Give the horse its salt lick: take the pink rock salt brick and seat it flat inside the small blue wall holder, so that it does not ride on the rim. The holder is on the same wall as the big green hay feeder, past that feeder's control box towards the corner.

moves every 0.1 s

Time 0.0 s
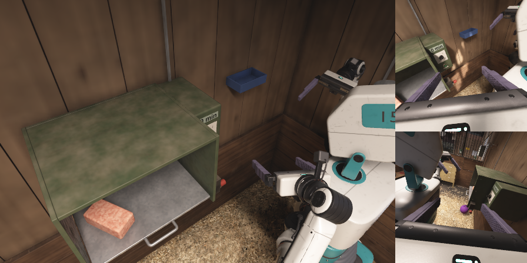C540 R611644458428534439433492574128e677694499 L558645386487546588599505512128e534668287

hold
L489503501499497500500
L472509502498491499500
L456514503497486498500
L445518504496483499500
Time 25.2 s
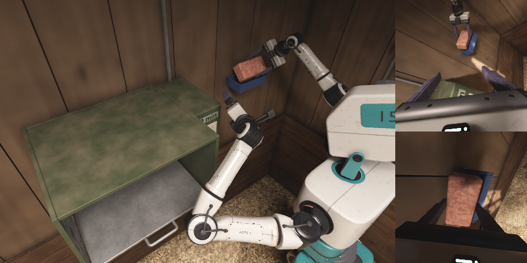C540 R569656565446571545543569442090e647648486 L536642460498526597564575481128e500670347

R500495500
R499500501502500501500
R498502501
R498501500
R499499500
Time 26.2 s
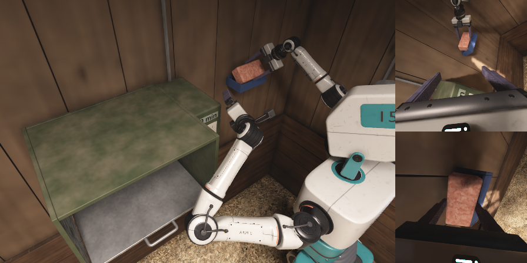C540 R568661567447572545544568442090e646651488 L536642460498526596564575481128e500670346

R501492499502500502504
hold
R500496499500500500511
hold
R501502499500500500503
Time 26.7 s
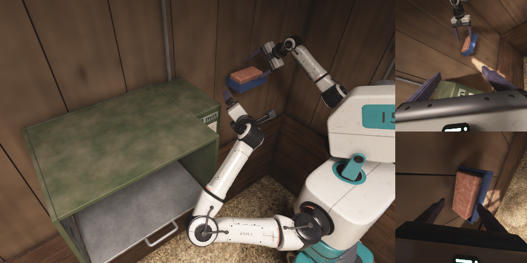C540 R567659566447572545544569442104e644649486 L536642458498526597564575481128e500670346

R505500498
R510495491500501500506
R515488481500503500500
R518485476500504500516
R523485472500505499500
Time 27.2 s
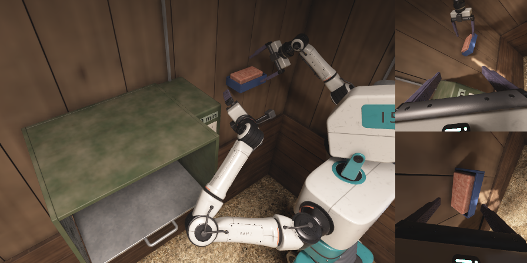C540 R575654558449571548541569440126e657652491 L536642459498526597563575481128e500670346

R526484468499507499500
R525485469499508500500
R521487473499508500500
R517491478499506499500
R513494483499505499500
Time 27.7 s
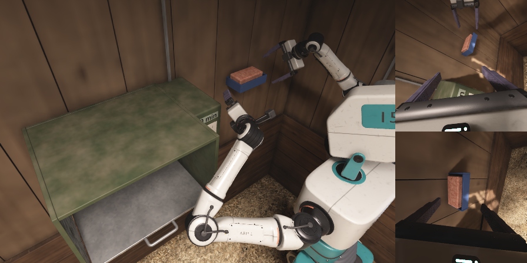C540 R586647543456571554532569435126e670649492 L536642459498526597564575481128e500670346

R508497490
hold
hold
hold
hold
hold
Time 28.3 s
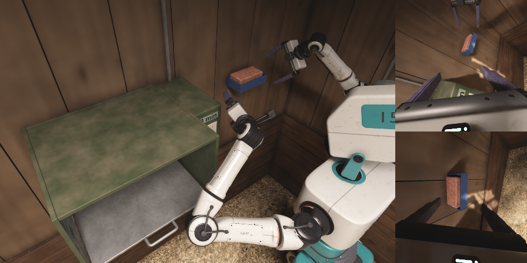C540 R587647542457572554531569434126e671649492 L536642459498526597563575481128e500670346

hold
R500502501
R500504500
hold
hold
hold
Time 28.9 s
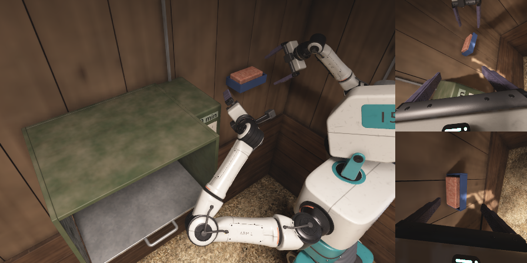C540 R587648542457572554532569435126e671649492 L536642459498526597563575481128e500670346

hold
hold
hold
hold
hold
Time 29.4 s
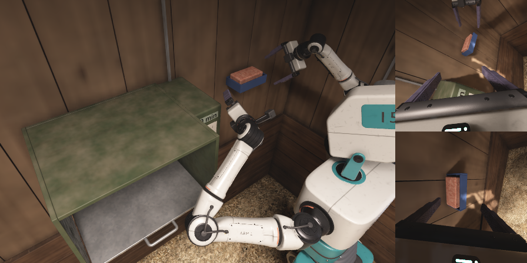C540 R587648542457572554532569434126e671649492 L536642459498526597563575481128e500670346

hold
hold
hold
hold
hold
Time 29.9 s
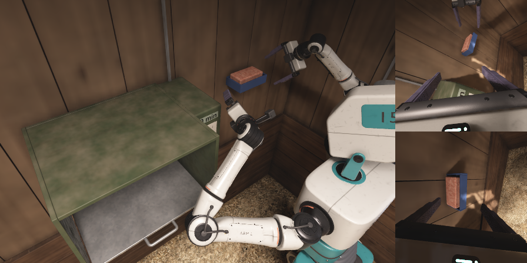C540 R587648542457572554532569434126e671649492 L536642459498526597563575481128e500670346

done
